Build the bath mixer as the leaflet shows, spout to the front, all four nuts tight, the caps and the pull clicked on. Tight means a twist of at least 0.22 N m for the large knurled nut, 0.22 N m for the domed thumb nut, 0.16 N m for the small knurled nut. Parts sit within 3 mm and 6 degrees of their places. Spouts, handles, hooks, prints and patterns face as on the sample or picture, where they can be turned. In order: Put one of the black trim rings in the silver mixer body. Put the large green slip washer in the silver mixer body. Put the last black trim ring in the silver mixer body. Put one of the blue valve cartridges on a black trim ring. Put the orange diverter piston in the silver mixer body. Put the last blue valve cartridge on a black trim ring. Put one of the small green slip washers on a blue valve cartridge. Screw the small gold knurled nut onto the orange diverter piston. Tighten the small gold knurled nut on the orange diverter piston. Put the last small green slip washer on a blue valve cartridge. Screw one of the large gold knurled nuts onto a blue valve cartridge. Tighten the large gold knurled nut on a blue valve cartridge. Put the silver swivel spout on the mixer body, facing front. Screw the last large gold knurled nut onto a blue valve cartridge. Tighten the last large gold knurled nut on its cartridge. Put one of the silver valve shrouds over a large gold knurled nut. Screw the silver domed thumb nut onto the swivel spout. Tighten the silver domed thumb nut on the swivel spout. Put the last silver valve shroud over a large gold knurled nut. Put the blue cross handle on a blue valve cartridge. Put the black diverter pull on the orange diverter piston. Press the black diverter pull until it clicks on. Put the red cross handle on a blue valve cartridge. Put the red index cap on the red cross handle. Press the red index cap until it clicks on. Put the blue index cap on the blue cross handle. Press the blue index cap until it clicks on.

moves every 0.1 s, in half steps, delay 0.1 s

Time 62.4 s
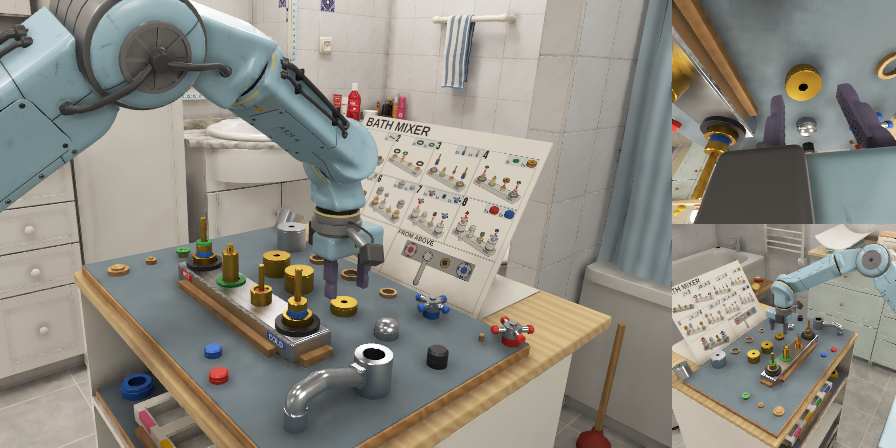C517 R507579422500600500575500567052e461494363

R500516500
R500518500
R500520500
R500524500
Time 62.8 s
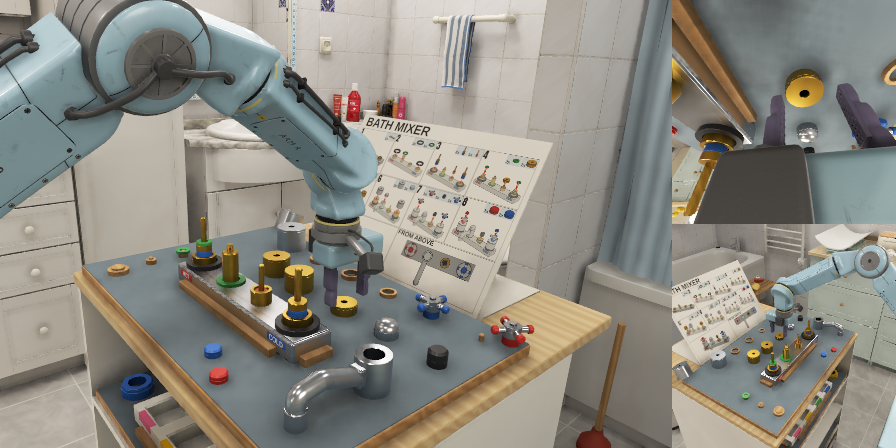C517 R507582422500600500575500567052e462495364

R501520502500498500500
R502512501500498500460
R502504501500500500460
R500500500500502500460
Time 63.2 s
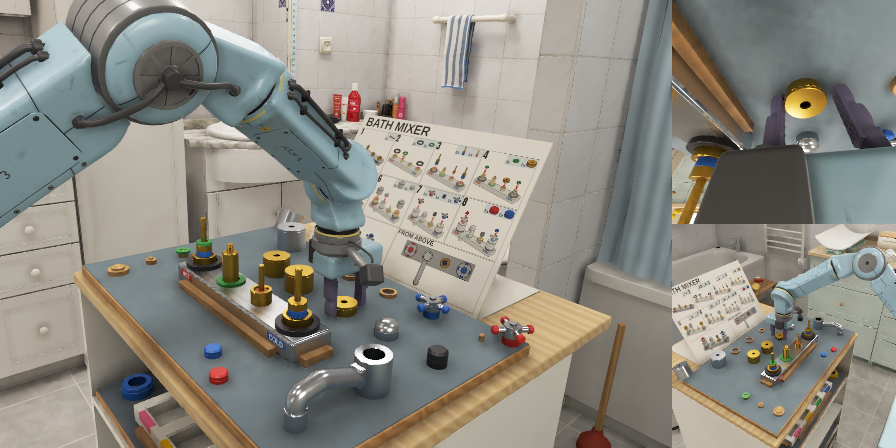C517 R507586423500600500574500567044e464497364

R500500500500500500460
hold
hold
hold
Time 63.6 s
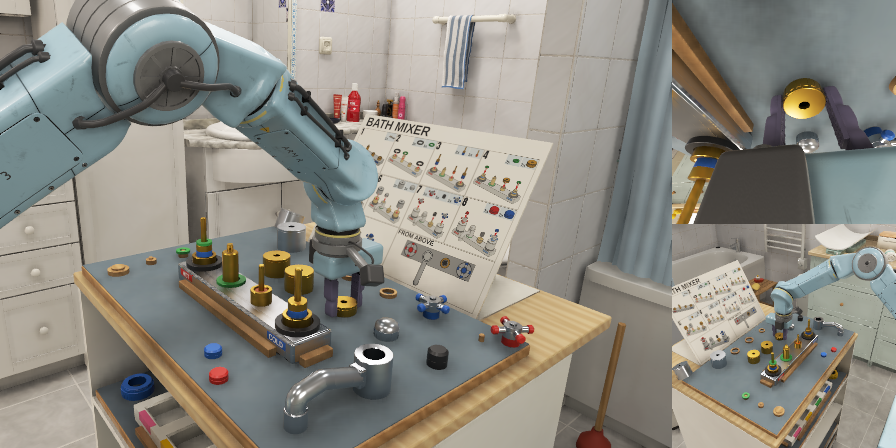C517 R507586423500600500574500567039e464497365

R498486501
R498470499500498500500
R491450497500488500500
R483440492500476500500
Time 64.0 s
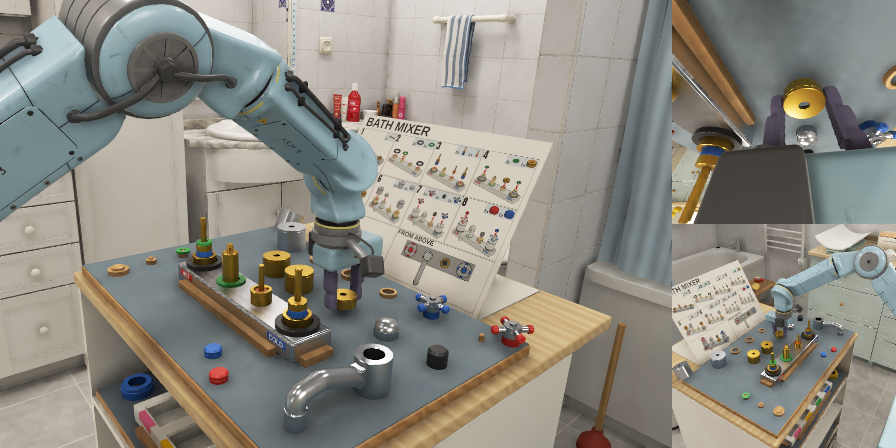C517 R506582422500600500573500568039e463496364

R476442488500464500500
R468450484500452500500
R461458480500440500500
R454462478500432500500e481468458
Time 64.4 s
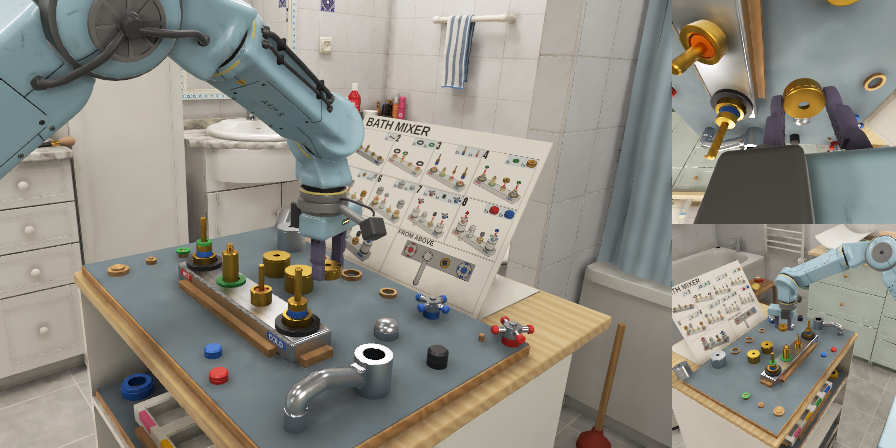C517 R500570420501600500548499588039e458488359

R451468477501430502500
R453472476501430502500
R456478480500438500500
R464482484500448500500
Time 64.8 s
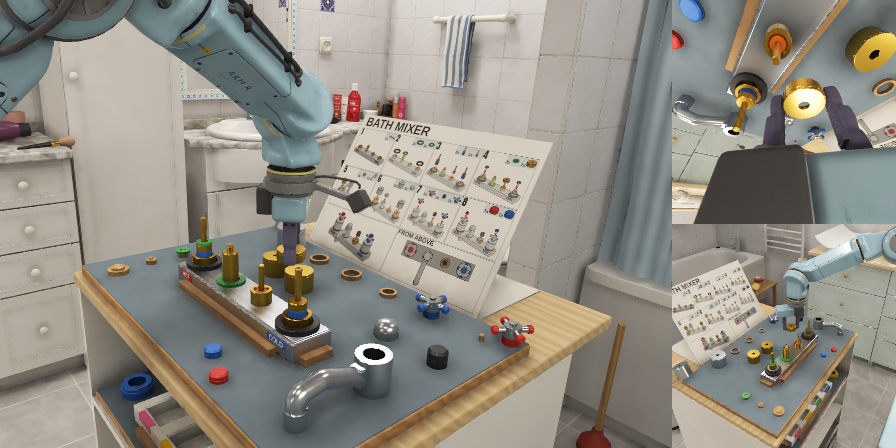C517 R490563415500600501497499600039e453481350

R471488488500456500500
R478492488498466501500
R483498492498476501500
R491502497501486502500
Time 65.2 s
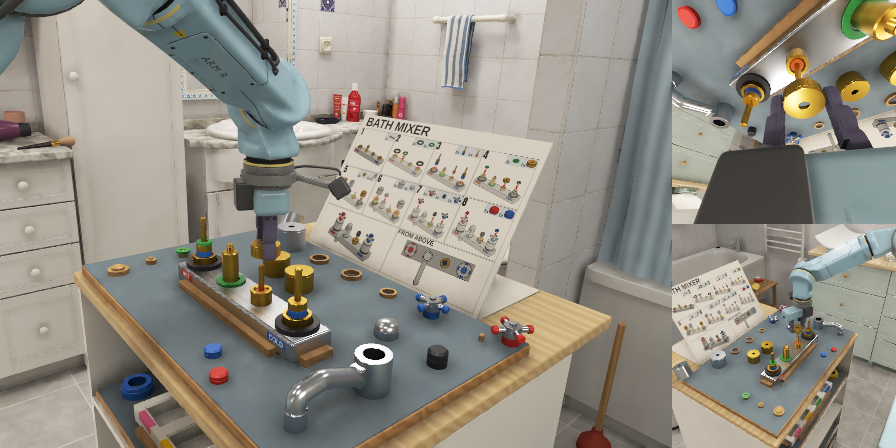C517 R484561412501600500467500595039e450477346

R498502499501494502500
R499500498
hold
R500500500
hold
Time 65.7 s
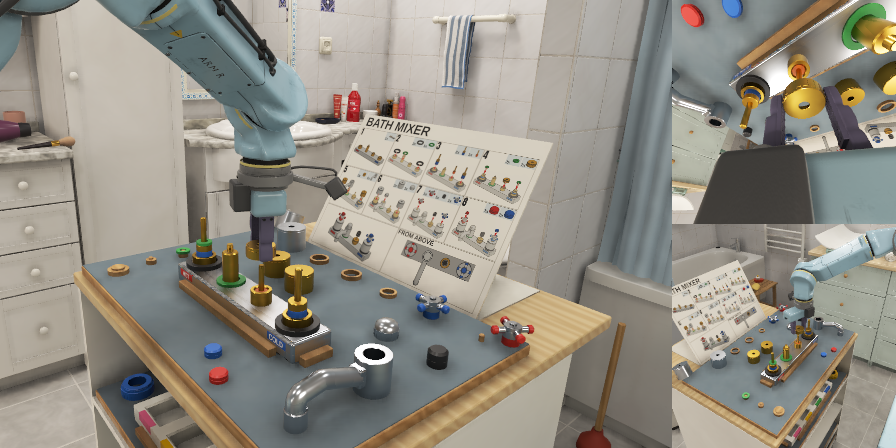C517 R483561412500600500463500593039e450477345

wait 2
R500504500
R500508500
R501514502
R501522502
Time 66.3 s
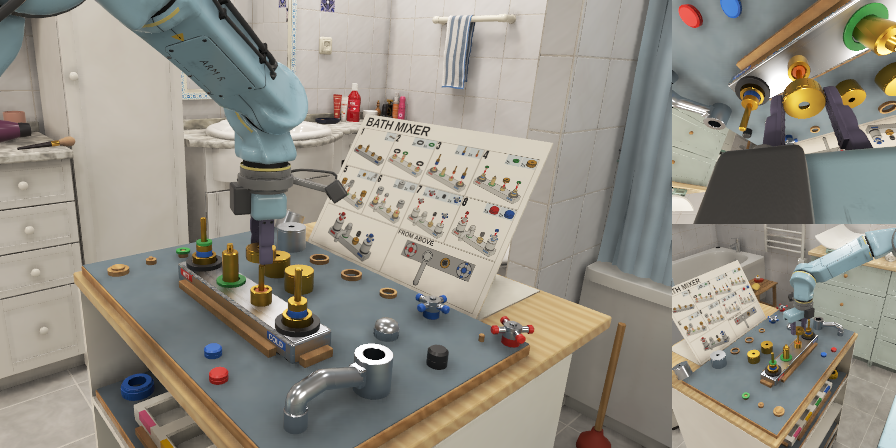C517 R483562412500600500463500593039e450477345

R500532500
R499540498
R500542500
R500538500
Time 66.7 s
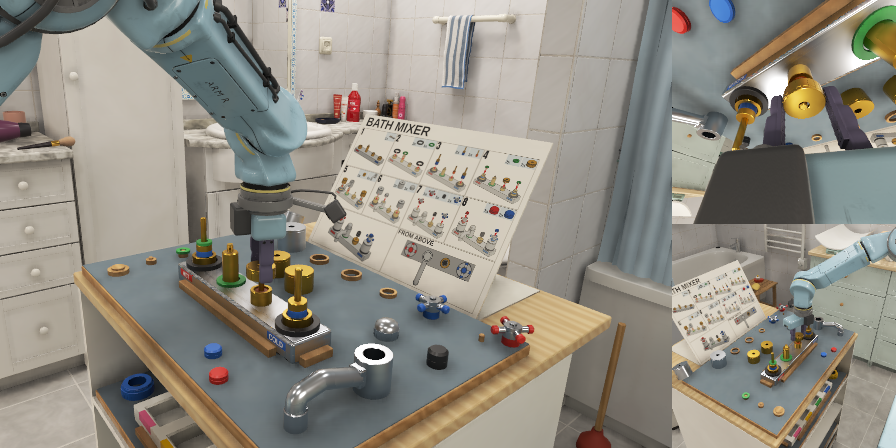C517 R483570412500600500463500593039e453480346

R500528500
R500518500
R500508500
R500502500
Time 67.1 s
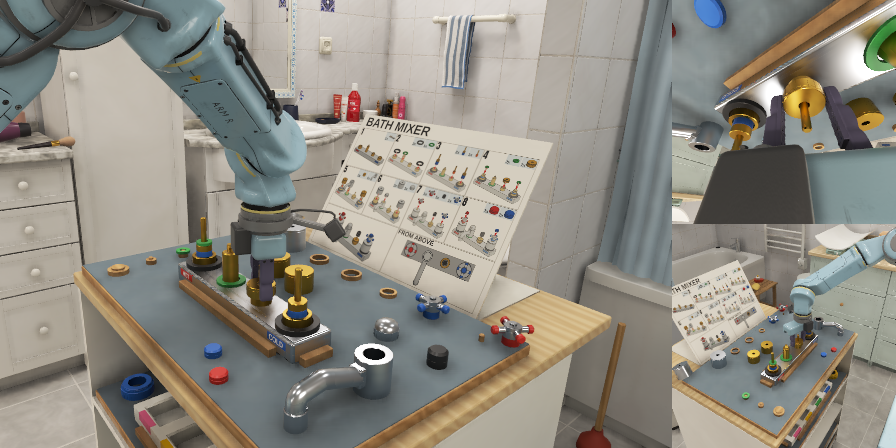C517 R483575412500600500463500593039e455482348

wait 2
R498502499500520500500
R493500498500544500500
R487500500500570500500
R485500500500590500500
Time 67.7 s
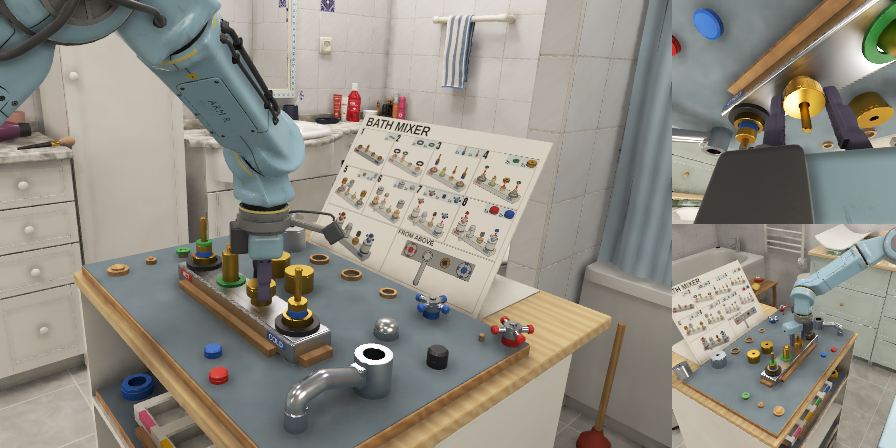C517 R482575412500600500479500598039e454481348

R484500503500600500500
R483500505500604500500
R486500508500604500500
R487500512500604500500
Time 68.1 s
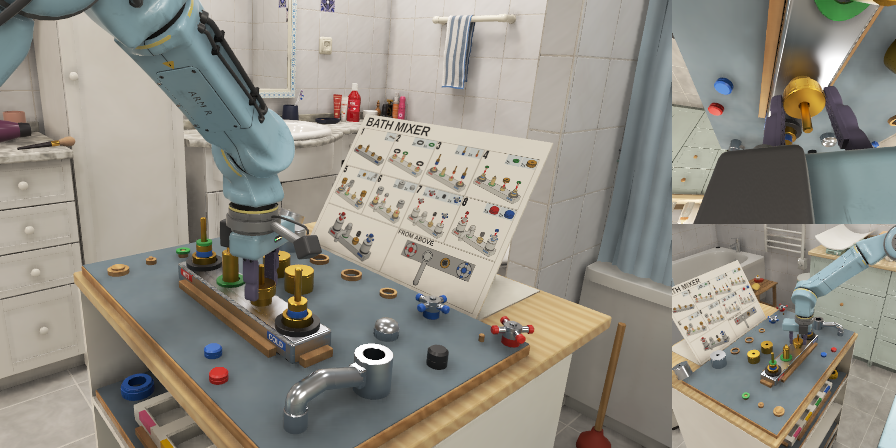C517 R479575412500600501549500587039e447477353

R490500515500606500500e479494527
R492500517500608500500e481496529
R497500518500610500500
R499500519498610501500
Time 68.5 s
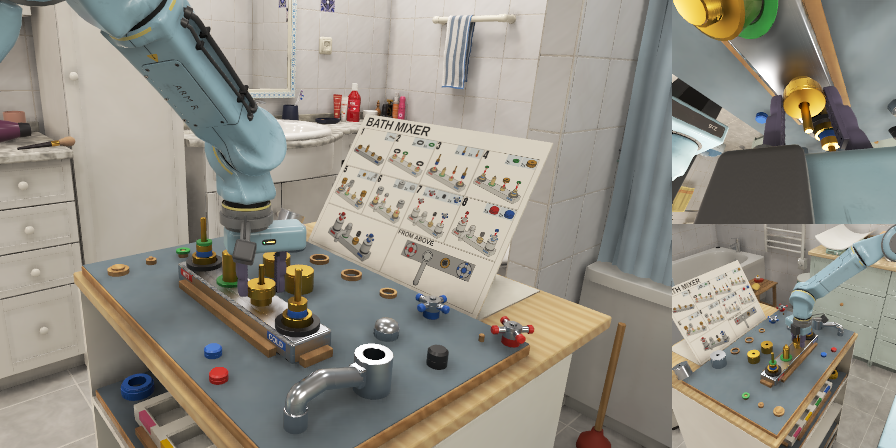C517 R476575415500600501597500525039e442475359

R505500517498610501500
R507500517500610500500
R511500516500612500500
R514500512500610500500
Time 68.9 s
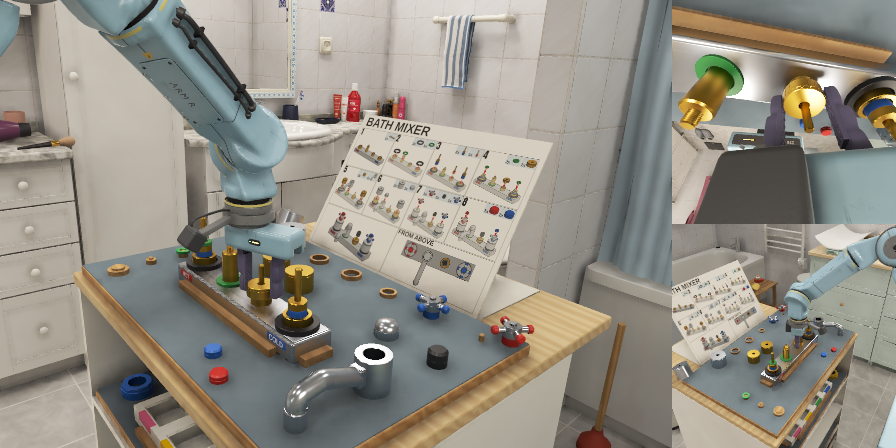C517 R477576419500600500583500445039e438476366

R517500509500610500500
R518500505500610500500
R519500501500610500500
R518500499500610500500
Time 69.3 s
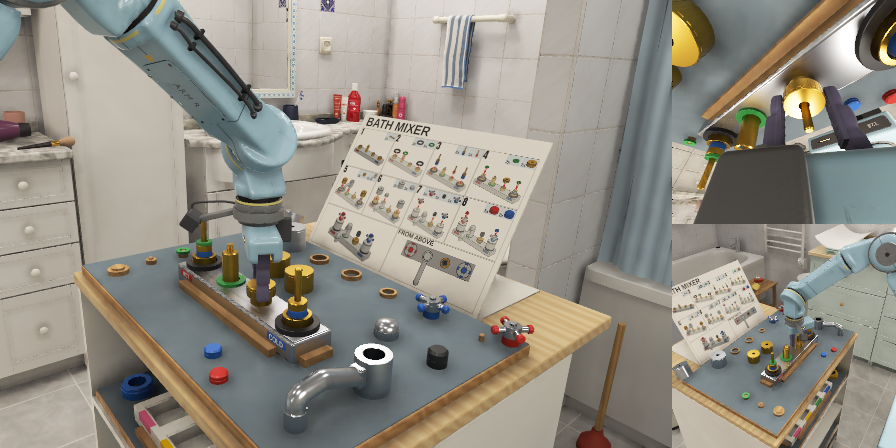C517 R480576421500600500514500401039e434477373

R517500493500608500500
R516500491500608500500
R515500487500610500500
R512500484500610500500
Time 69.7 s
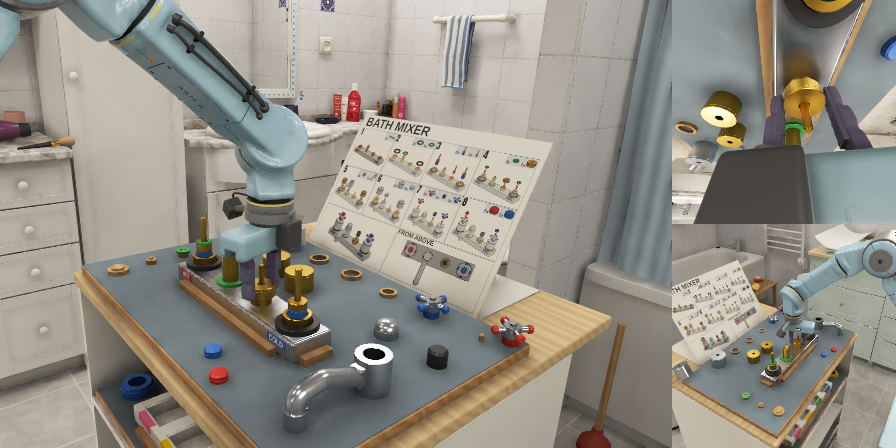C517 R484576420500600500436500423039e431478378

R508500483500610500500e484502515
R505500482500610500500
R501500481500608500500
R497500482500608500500
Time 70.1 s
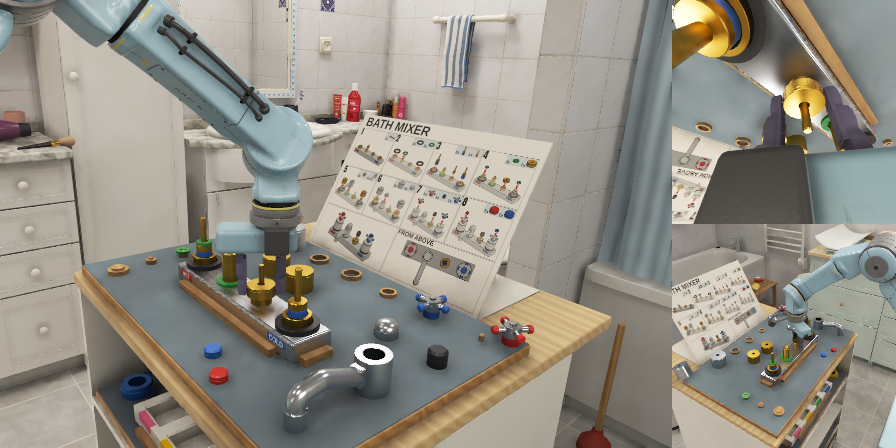C517 R486576416500600500400500496039e427479383

R493500483500610500500
R489500484500612500500
R488500487500606500500
R487500491500598500500
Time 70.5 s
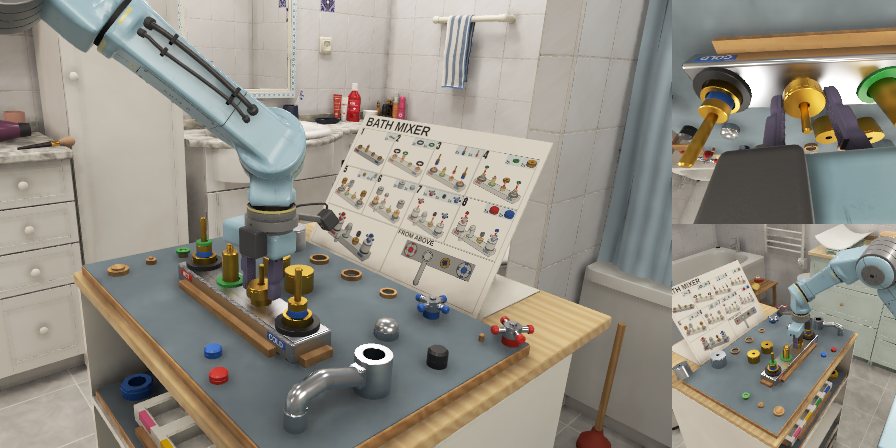C517 R485576413501600500430500572039e420480388

R488500495500580500500e469514530
R491500497500562500512e467522537
R496500499500536500500e474522533
R498500501500514500500
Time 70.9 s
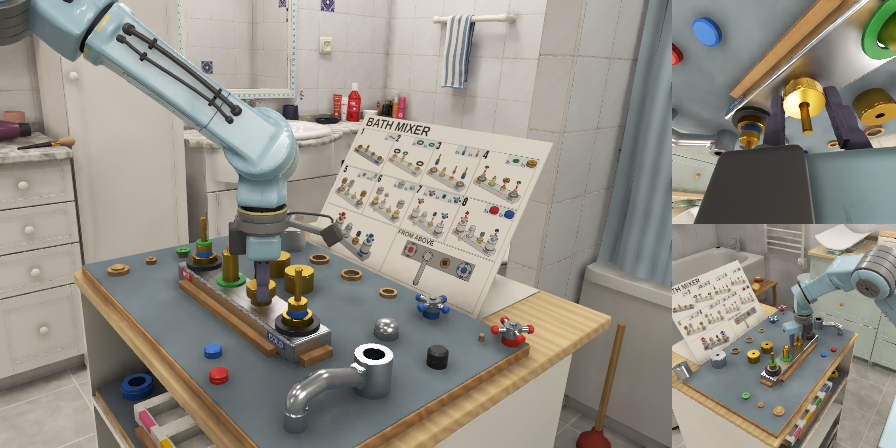C517 R482576411500600500484500599039e413483395

Re495506510
R498502501500500500500
hold
hold
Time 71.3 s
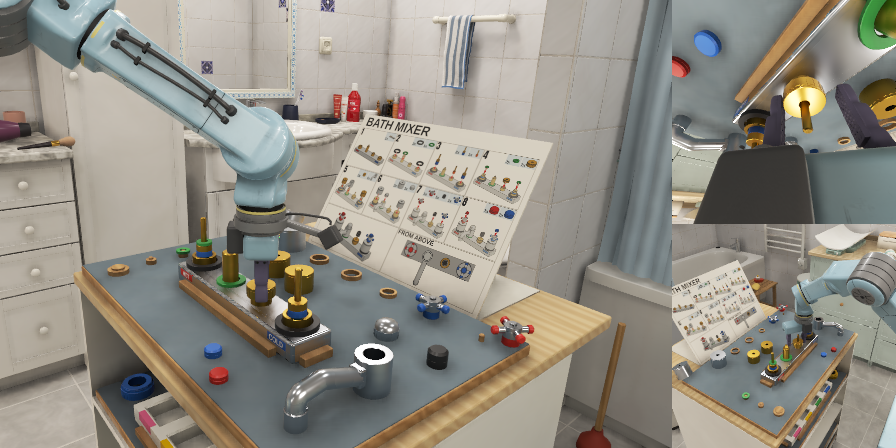C517 R482576411501600500491500600051e411485398

hold
hold
R504500499500478500500e501504504
R509498495500454500500
R514500498500430500500
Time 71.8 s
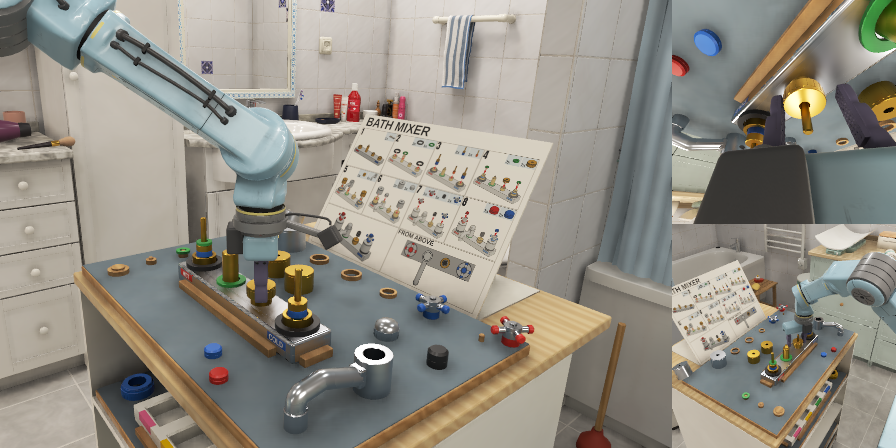C517 R482576411501600500485500599051e411485398

R518500503500412500500
R516500512500400500500
R515498516500392500500
R512500519500388500500
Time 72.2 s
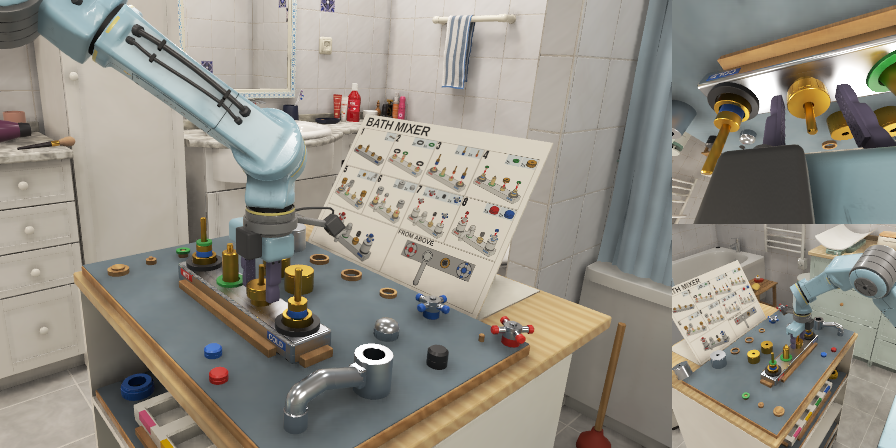C517 R485576412501600500429501571051e417483393

R506500521500392500500
R502500522500392500500
R498500521500392500500
R494500521500390500500
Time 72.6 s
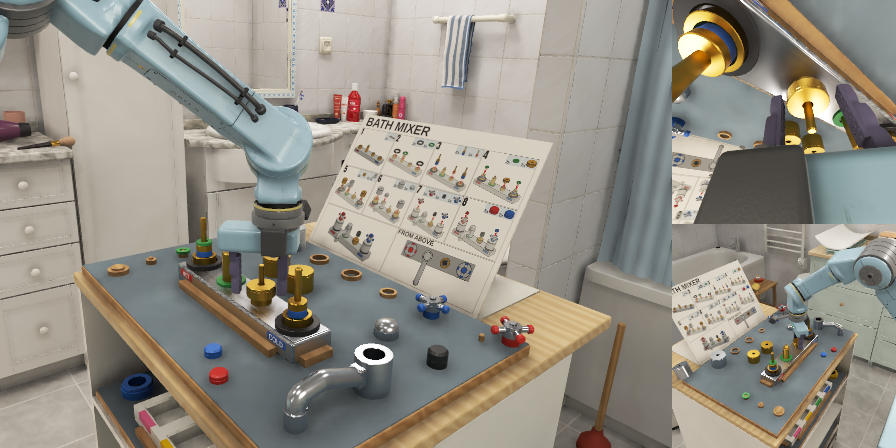C517 R487576416501600500400501494051e424481387

R489498520500390500500
R486500517500390500500
R483502513500390500500
R479500508500392500500
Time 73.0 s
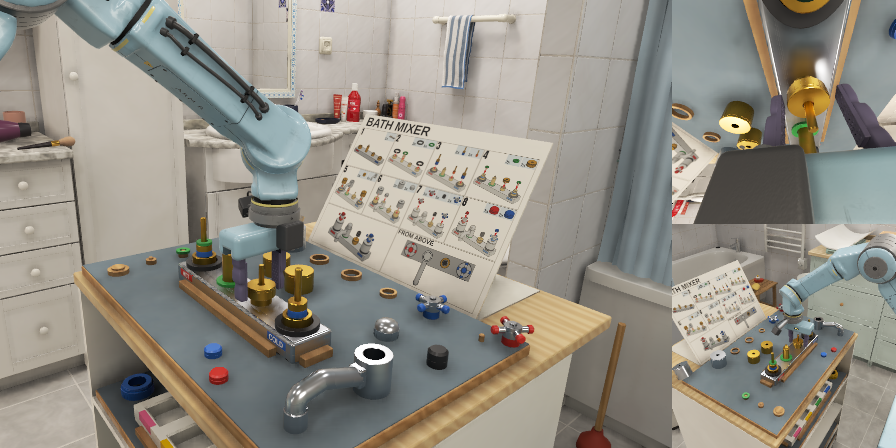C517 R485576421501600500438501422051e428479382

R478500504500392500500
R479500500500390500500
R478500496500388500500
R478500490500390500500
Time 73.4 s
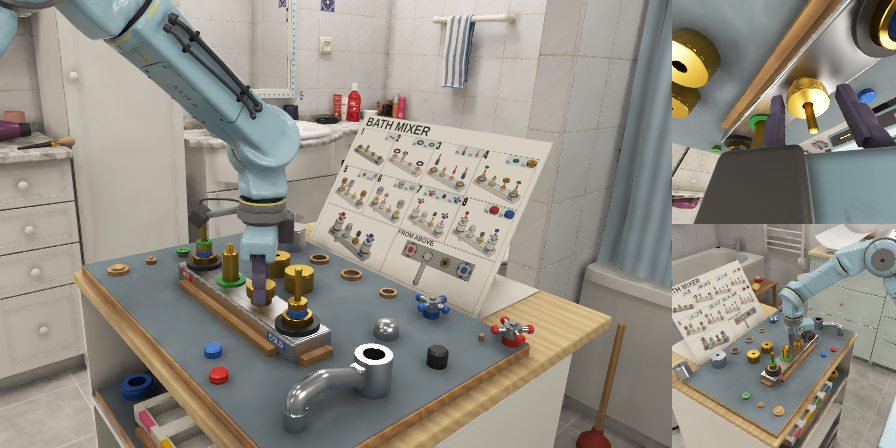C517 R481576422500600501516501401051e431477376

R481500487500390500500
R487500483500392500500
R489500483500390500500
R492500479500390500500
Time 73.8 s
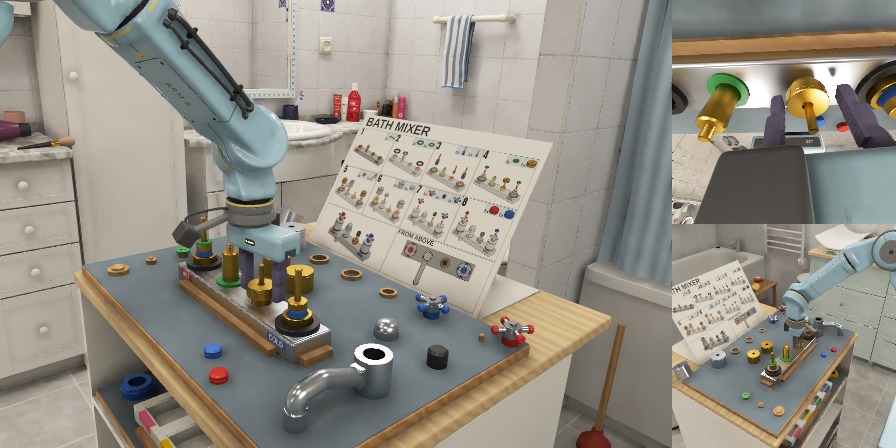C517 R477576419500600500583500445051e434475370

R498500478500390500500
R501500477500388500500
R506500479500390500500
R511500482500394500500
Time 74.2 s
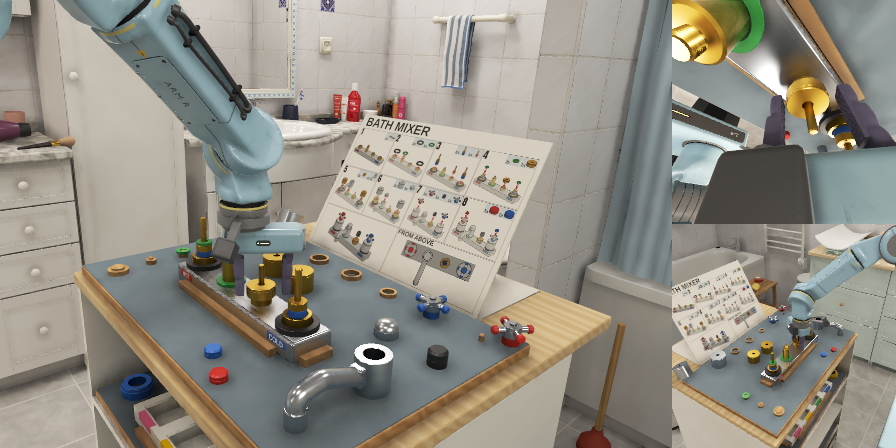C517 R476576415500600500597500526051e438474362

R514500483502396499500
R517500487502394499500
R518500490500396500500
R519500494500398500500
